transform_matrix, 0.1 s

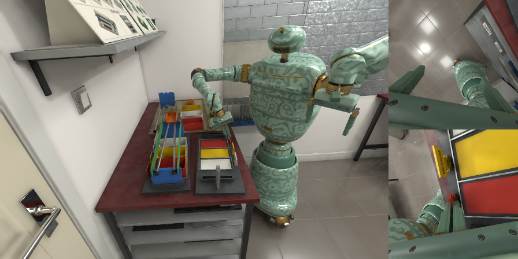R 458 -55 63, -17 37 -91, 72 -58 -37, 3. L 384 331 249, 1 0 -100, 0 -100 0, 110. Base. Camera 1091 498 592, -52 -70 -50, -78 62 -6
right matrix: 0.667 0.724 -0.174 0.458 0.727 -0.582 0.366 -0.055 0.163 -0.371 -0.914 0.063; gripper: 0.003
left matrix: 1.000 0.000 0.009 0.384 0.001 -1.000 -0.002 0.331 0.009 0.002 -1.000 0.249; gripper: 0.110
base: 0.000 0.000 0.000

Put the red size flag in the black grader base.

right matrix: 0.659 0.741 -0.129 0.456 0.733 -0.595 0.329 -0.056 0.167 -0.312 -0.935 0.063; gripper: 0.000
left matrix: 1.000 0.000 0.009 0.384 0.000 -1.000 -0.002 0.331 0.009 0.002 -1.000 0.250
